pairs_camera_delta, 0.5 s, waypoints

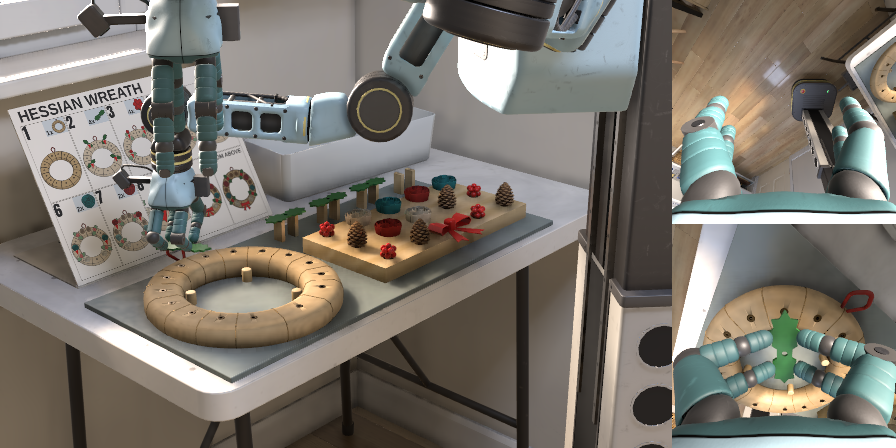R -236 41 1685, 2 93 37, 16 -37 91, 20, tips 19 -17 109, 19 19 110, -19 17 109, -19 -17 109. L -133 -78 1031, 1 93 38, -5 -37 93, 112, tips 19 66 131, 19 -66 131, -19 -66 131, -19 66 131. Base. Camera 754, -1 -93 -37

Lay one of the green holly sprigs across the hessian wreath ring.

R: position x=-8 y=+5 z=+4 rotation rx=+0.0 ry=-0.2 rz=+0.4 grip=-15 thumb thumb_x=+0 thumb_y=+5 thumb_z=-3 index index_x=+0 index_y=-9 index_z=-5 middle middle_x=+0 middle_y=-6 middle_z=-4 ring ring_x=+0 ring_y=+7 ring_z=-4 | L: position x=+0 y=+0 z=+0 rotation rx=+0.0 ry=+0.0 rz=-0.1 | base forward=+0 left=+0 turn_left=+0.0
